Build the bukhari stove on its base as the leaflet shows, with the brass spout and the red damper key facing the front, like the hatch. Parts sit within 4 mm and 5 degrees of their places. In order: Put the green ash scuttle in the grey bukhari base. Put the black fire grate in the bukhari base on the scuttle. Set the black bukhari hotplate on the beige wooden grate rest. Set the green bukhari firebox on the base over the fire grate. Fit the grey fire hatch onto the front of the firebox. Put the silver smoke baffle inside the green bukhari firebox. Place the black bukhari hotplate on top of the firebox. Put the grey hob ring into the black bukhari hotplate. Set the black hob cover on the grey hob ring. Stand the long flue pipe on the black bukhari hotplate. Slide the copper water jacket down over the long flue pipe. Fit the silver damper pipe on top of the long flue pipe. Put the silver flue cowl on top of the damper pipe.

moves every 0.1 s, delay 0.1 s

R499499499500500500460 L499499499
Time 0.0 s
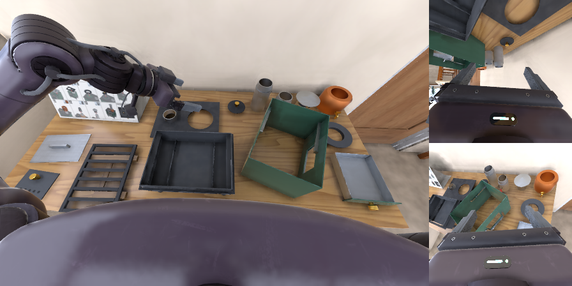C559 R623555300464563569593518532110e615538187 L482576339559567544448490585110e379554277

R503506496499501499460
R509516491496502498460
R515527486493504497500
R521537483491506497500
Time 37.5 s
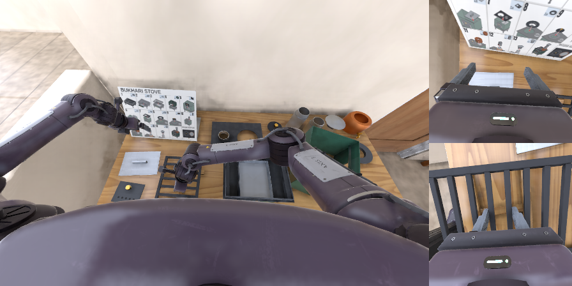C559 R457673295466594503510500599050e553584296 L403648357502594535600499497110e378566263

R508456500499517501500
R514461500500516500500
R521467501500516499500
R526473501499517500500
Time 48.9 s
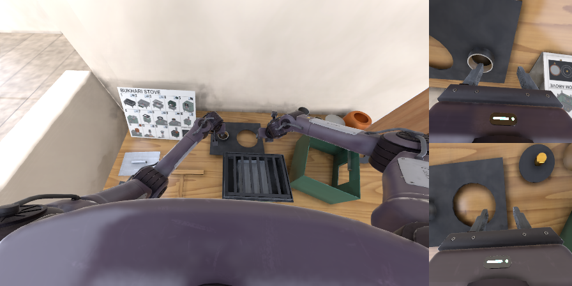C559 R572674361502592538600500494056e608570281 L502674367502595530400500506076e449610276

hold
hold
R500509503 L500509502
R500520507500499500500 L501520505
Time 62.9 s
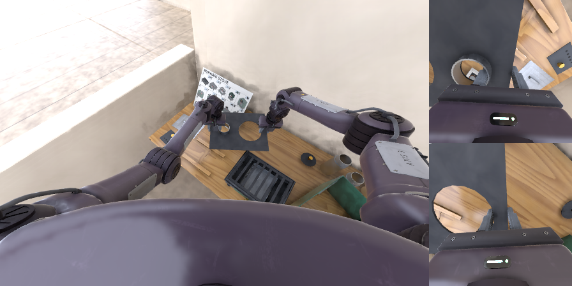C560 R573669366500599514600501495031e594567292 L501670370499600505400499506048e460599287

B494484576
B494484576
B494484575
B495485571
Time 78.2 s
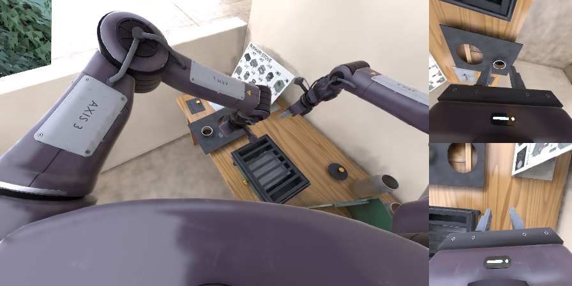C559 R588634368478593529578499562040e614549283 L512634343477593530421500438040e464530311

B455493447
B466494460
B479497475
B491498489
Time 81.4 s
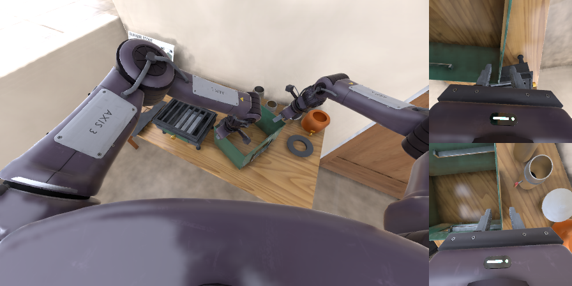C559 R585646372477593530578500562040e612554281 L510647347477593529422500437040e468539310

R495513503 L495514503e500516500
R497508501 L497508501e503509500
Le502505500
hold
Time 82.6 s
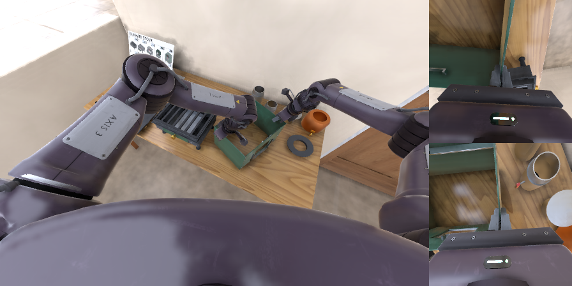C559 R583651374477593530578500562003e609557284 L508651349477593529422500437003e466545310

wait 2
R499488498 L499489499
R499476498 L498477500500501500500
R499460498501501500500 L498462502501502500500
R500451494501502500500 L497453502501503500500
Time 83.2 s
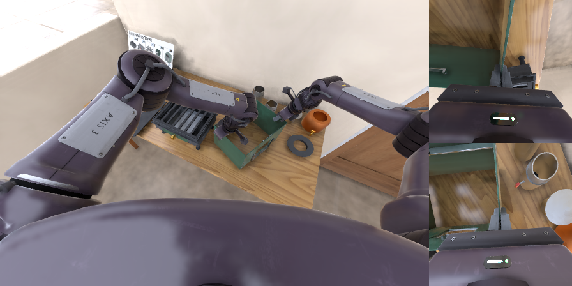C560 R583647373477593529579500562003e610555282 L508648348477593528422500438003e464542310

R501444492501503500500 L497446503501504500500e493467498
R500444492501504500500 L496445504501504500500e497460494
R496447493501504501500 L493447505501504500500e494461492
R491451493501504501500 L487451507501505500500e490462490
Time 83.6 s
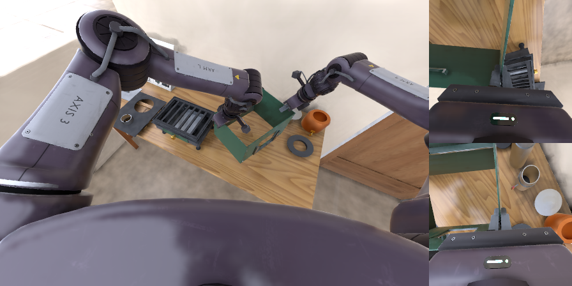C559 R584626371479593531582500557003e615547277 L507627350479593530418500442003e460527309

R479457493501505500500 L475458508501505500500e480467491
R467466492501505500500 L464467507501505500500e469476494
R458479492500504500500 L455480506500505500500e463485496
R453490493500504500500 L451491506500504500500e461492496
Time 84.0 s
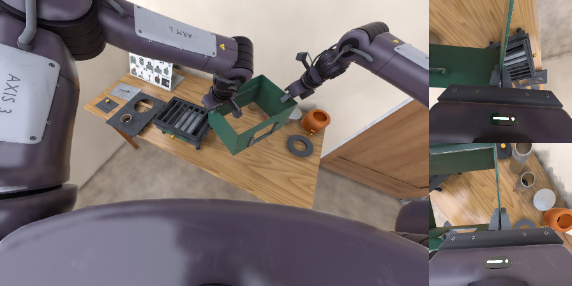C559 R575609368481593533587500550003e616541276 L497609354481593532414500450003e448512306

R452496494501503500500 L450497506500504500500e459500496
R452497494501503501500 L451497506500503501500
R453496493500503501500 L451496505500503501500
R452496492500503500500 L451496504500503501500
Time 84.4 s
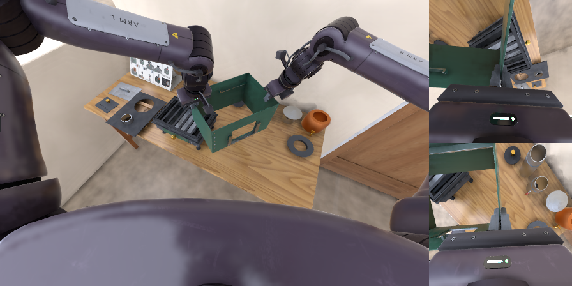C560 R556607366484593534590500544003e611541283 L477608358484593534410500456003e429510303

R453496492501503500500 L451497504500503501500e461507489
R455496493501503501500 L454497504500503501500e463513489
R465496494500502500500 L464497503e471514491
R477496496 L477497502500500501500e484509495
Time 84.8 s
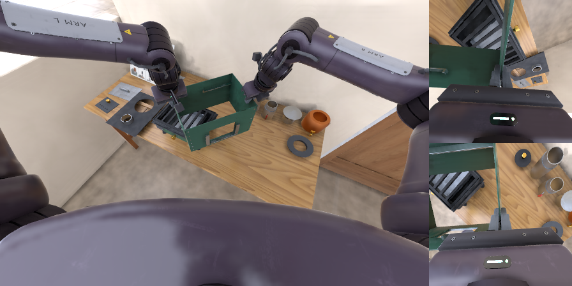C559 R535607364486593535593500538003e601541292 L456608361486593535408500462003e411513297

R491496497501500501500 L490496501500500501500e496502499
Le503500502
hold
hold
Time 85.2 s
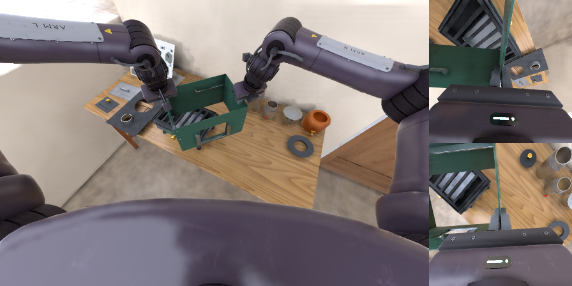C560 R529608364487593535593500536003e597541295 L450608362487593535407500464003e405515295

hold
R499496498 B501505496
B502514488
B504525480
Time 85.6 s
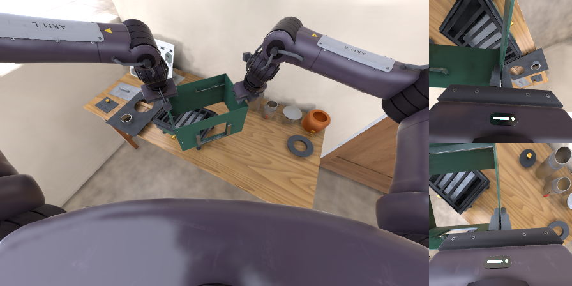C559 R529607364487593535593500536003e596541295 L450608362486593535407500463003e405515295

L497498498 B506534473
B508543467
B510549462
B511554457
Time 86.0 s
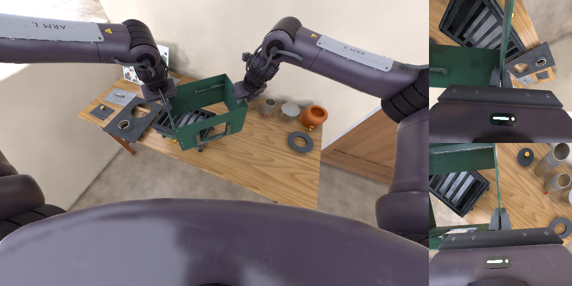C559 R528607364486593535593500536003e596541295 L449608362486593535407500463003e404515295

B511558454
B512560452
B512559452
B512558453
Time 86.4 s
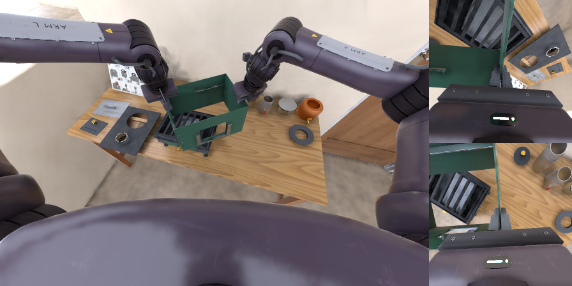C559 R529607364487593535593500536003e597541295 L450608362486593535407500463003e405515295

B511555456
B510550460
B509544465
B507536471
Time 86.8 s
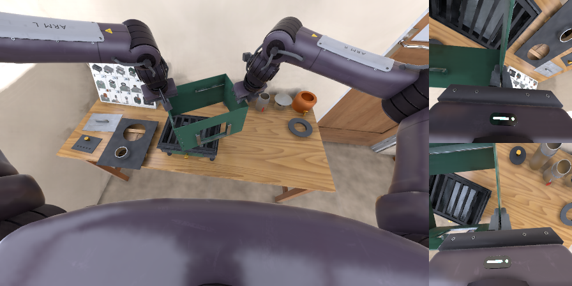C560 R529607364487593535593500536003e598541295 L450608362487593535407500463003e406515295

B505528478
B503518486
B501508493
B499505495
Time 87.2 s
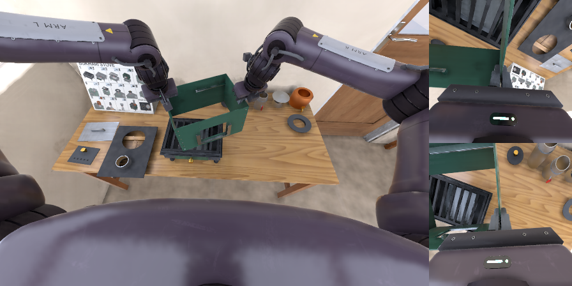C560 R530607364487593535593500536003e598541294 L450608362487593535407500463003e406515295

B496512490
B493522482
B491533474
B490542468
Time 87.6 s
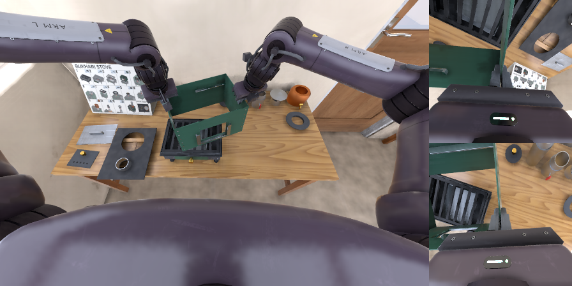C560 R528608364486593535593500536003e595541294 L449608362486593535407500463003e403515294

B488549462
B487554457
B486558453
B485561451
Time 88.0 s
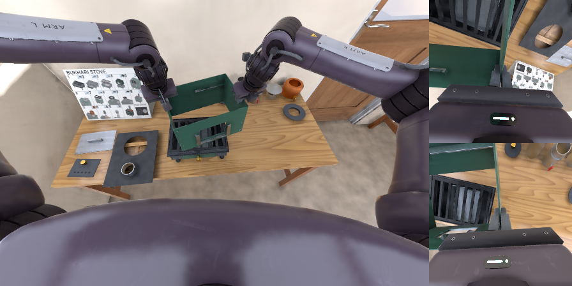C559 R529607364487593535593500536003e597541295 L450608362487593535407500463003e405515295

B485561451
B486559453
B487556456
B488551460
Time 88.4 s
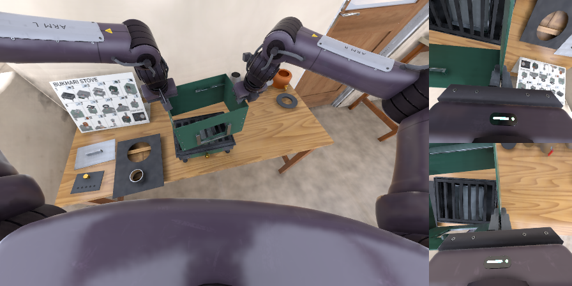C559 R529607364487593535593500536003e597541295 L450608362487593535407500463003e405515295

B489544464
B491536470
B493527478
B495517486
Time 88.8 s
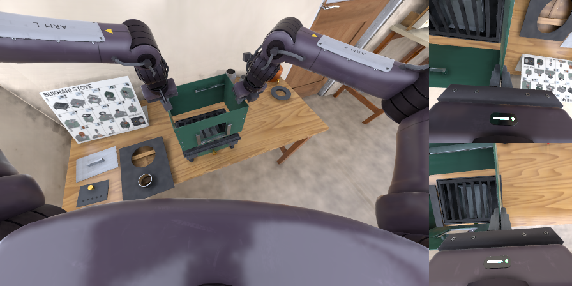C559 R529607364487593535593500536003e598541295 L450608362487593535407500463003e407515295

hold
hold
hold
hold
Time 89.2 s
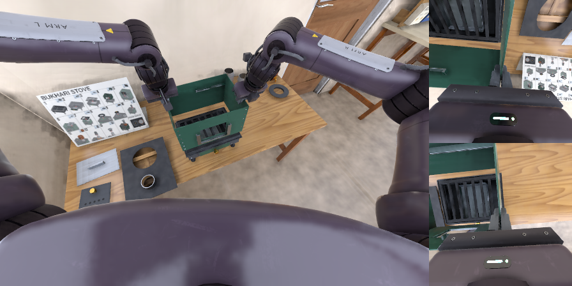C559 R529607364487593535593500536003e598541295 L450608362487593535407500463003e406515295

hold
hold
R501503499500499500500 L501504498499499500500
R503511501 L503512499499498500500e504513509
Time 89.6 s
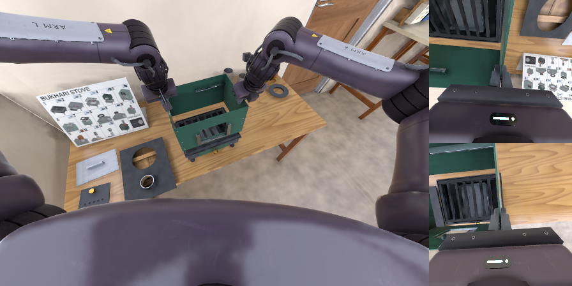C560 R529607364487593535593500536003e597541295 L450608362487593535407500463003e405515295

R503513501500499500500 L503514499e502516509
R501509499 L501510498e501512506
R500503497 L500503497
hold
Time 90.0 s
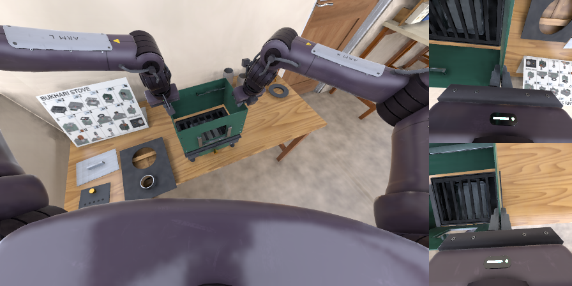C560 R529614365487593534593500537003e597543295 L450614362486593534407500462003e405520297

hold
R501496498
hold
hold
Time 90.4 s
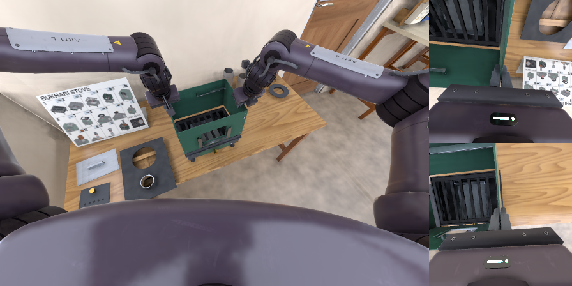C559 R530614365486593534593500537003e597544295 L450615362486593534407500462003e405521298

L501497498
R502496497 L502496498
L502496498
hold
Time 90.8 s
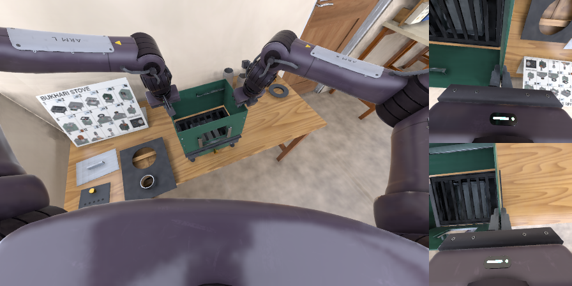C560 R530614365487593534593500537003e597544295 L451615362486593534407500462003e405521298

hold
hold
R500497498 L500498498
R500500498 L500500498
R500501499 L500501498
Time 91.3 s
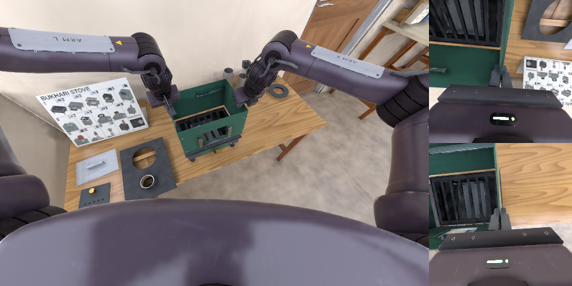C560 R530614365487593534593500537003e597544295 L451615362486593534407500462003e406521298

R500502498 L500501499
R500502498501500500500 L501502498
R500502497 L501502497
R500501497 L501502497
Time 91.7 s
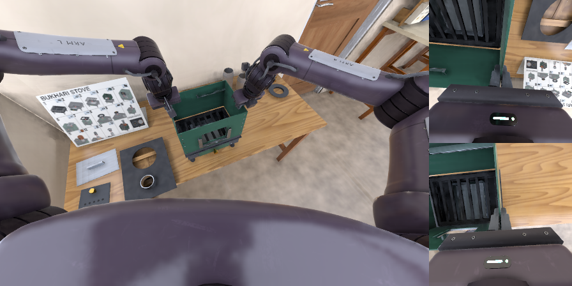C560 R530617365486593534593500537003e597545295 L451617362486593534407500462003e406522298

R500501497 L501502498
R500502498 L501502498
R500502498 L500501498
R500501498 L501501498
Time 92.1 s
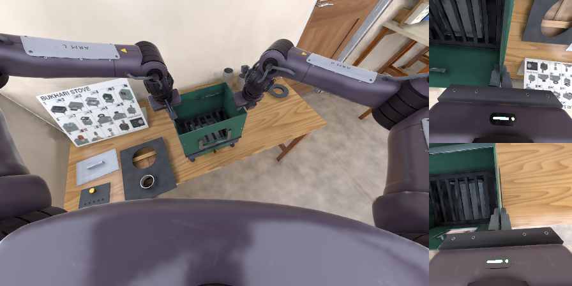C560 R530619365487593534593500537003e597546295 L451620362486593534407500462003e406523299

R500501498 L501502498
R500502498 L501502498
R500501498 L500501498e501507503
Le500506502
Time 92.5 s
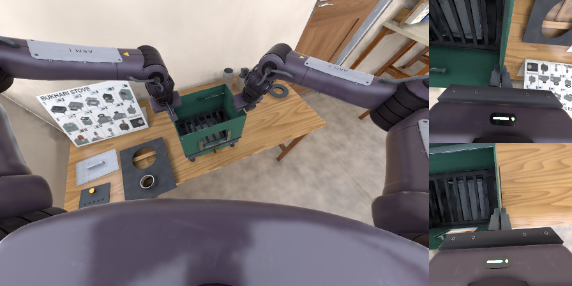C560 R530622365486593534593500537003e597547295 L451622362486593534407500462003e406524300

L500499498500499500500
hold
hold
R500497498 L500497498
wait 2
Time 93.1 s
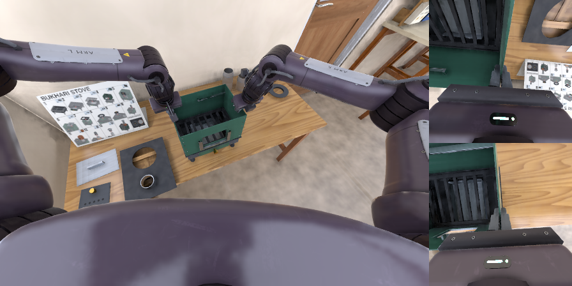C559 R530622365486593534593500537003e597547295 L451622362486593534407500462003e406526300

hold
R500496498
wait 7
R500499498500500500523 L500499498500500500523
hold
R500500498 L500501499
R501501498
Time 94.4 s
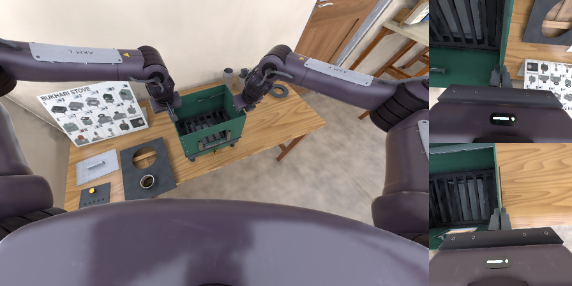C559 R530622365486593534593500537007e597547295 L451622363486593534407500463003e406526300

R501502499
hold
hold
L501499498
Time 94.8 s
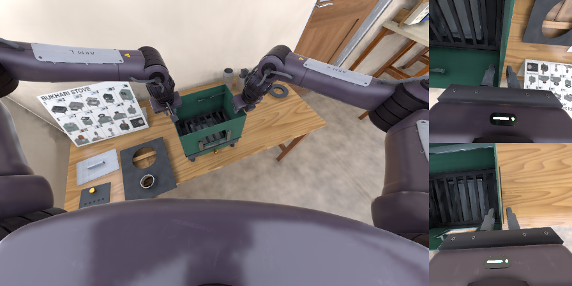C559 R530622366486593534593500537026e597548296 L451623363486593534407500462026e406526300

hold
hold
hold
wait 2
R502491496 L501490495
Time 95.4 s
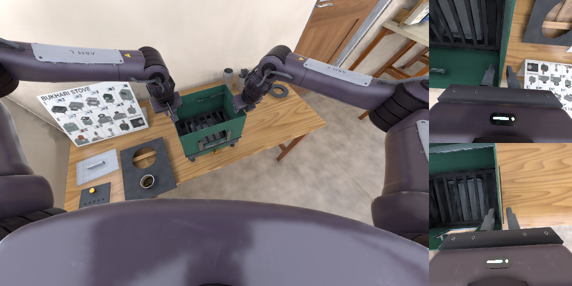C559 R530622365486593534593500537026e597548296 L451623363486593534407500462026e406526301

R503480491 L503478491
R504470486500501500500 L505468487500498499500
R504464481500503501524e508483494 L506462485500495496500
R500466475498510504500e508475493 L505467488499489492500
